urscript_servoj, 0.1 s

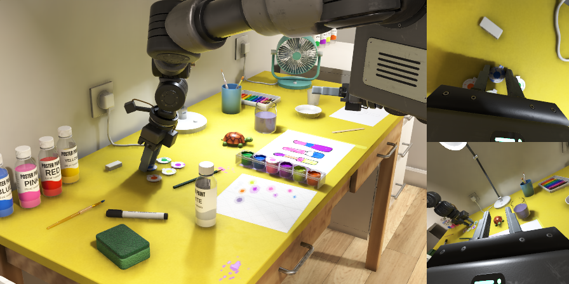R joints 35 49 -93 111 49 -16 -121, 537 -192 168, 89 46 -7, 42 -86 -29, 33. L joints 73 13 -109 48 -56 -16 -18, 677 255 16, 28 19 -94, 56 -83 0, 35. Torso joints 771. Camera -398 806 591, 75 -53 -40, -57 -82 1
servoj([0.6092, 0.8512, -1.6256, 1.9373, 0.8535, -0.2779, -2.1204]) # right
rq_move(179) # right
servoj([1.2750, 0.2248, -1.9054, 0.8301, -0.9757, -0.2876, -0.3183]) # left
rq_move(174) # left
set_torso([0.771])

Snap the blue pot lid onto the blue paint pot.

servoj([0.6086, 0.8515, -1.6257, 1.9385, 0.8544, -0.2779, -2.1219]) # right
servoj([1.3065, 0.2510, -1.8890, 0.9070, -1.0163, -0.3102, -0.2855]) # left
rq_move(255) # left
